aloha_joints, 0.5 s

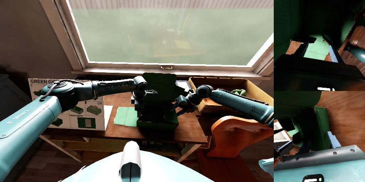R joints 51 61 -68 97 95 -62 34, 451 -246 77, 7 47 -88, -12 -87 -48, 55. L joints 77 5 -95 74 78 -80 -26, 473 -35 82, 2 -1 -100, -99 11 -2, 70. Torso joints 418. Base. Camera 110 -3 573, 74 -3 -67, -4 -100 0
[1.340, 0.092, -1.655, 1.291, 1.364, -1.394, -0.452, 0.63, 0.894, 1.070, -1.178, 1.693, 1.650, -1.091, 0.592, 0.50, 0.418, 0.000, 0.000, 0.000]

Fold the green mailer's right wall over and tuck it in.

[1.320, 0.082, -1.665, 1.255, 1.365, -1.385, -0.468, 0.64, 1.034, 0.913, -1.305, 1.730, 1.302, -1.362, 0.917, 0.50, 0.417, 0.000, 0.000, 0.000]
